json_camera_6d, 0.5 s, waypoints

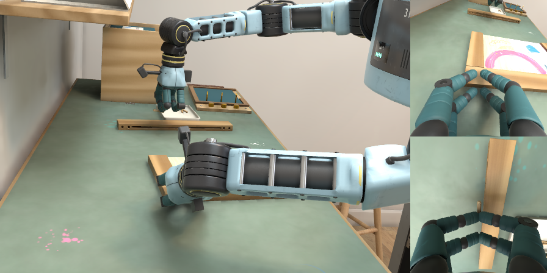R -100 -59 1265, -12 94 32, -33 -35 88, 0, tips 19 -5 109, 19 7 110, -19 6 108, -19 -4 108. L -44 99 869, -22 24 95, 96 -13 25, 4, tips 19 10 131, 19 -10 131, -19 -10 131, -19 10 131. Base. Camera 396, 10 -95 -31
{"right": {"position": [-0.100, -0.059, 1.265], "rotation": [-0.936, 0.003, -0.353, -0.332, -0.345, 0.878], "gripper": 0.000, "thumb": [0.019, -0.005, 0.109], "index": [0.019, 0.007, 0.110], "middle": [-0.019, 0.006, 0.108], "ring": [-0.019, -0.004, 0.108]}, "left": {"position": [-0.044, 0.099, 0.869], "rotation": [-0.186, -0.963, 0.197, 0.958, -0.133, 0.253], "gripper": 0.004, "thumb": [0.019, 0.010, 0.131], "index": [0.019, -0.010, 0.131], "middle": [-0.019, -0.010, 0.131], "ring": [-0.019, 0.010, 0.131]}, "base": [0.000, 0.000, 0.000]}

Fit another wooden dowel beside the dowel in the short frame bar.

{"right": {"position": [-0.113, -0.004, 1.153], "rotation": [-0.241, 0.342, -0.908, -0.938, -0.321, 0.128], "gripper": 0.000, "thumb": [0.019, 0.003, 0.102], "index": [0.019, -0.007, 0.097], "middle": [-0.019, -0.005, 0.098], "ring": [-0.019, 0.007, 0.098]}, "left": {"position": [-0.044, 0.100, 0.869], "rotation": [-0.186, -0.962, 0.197, 0.958, -0.134, 0.253], "gripper": 0.004, "thumb": [0.019, 0.010, 0.131], "index": [0.019, -0.010, 0.131], "middle": [-0.019, -0.015, 0.132], "ring": [-0.019, 0.010, 0.131]}, "base": [0.000, 0.000, 0.000]}
